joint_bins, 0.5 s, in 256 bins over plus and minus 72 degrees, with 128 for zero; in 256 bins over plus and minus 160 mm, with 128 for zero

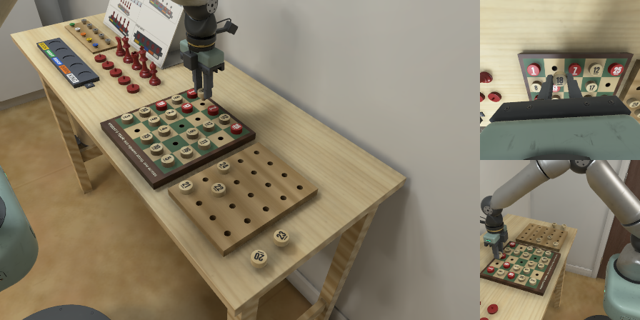R joints -10 42 1 87 0 50 6, 615 107 71, 0 0 -100, 9 -100 0, 27. Torso joints 491. Camera 159 -577 588, 48 56 -68, 78 -63 4

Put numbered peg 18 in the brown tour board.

126 131 128 125 128 129 131 0 128
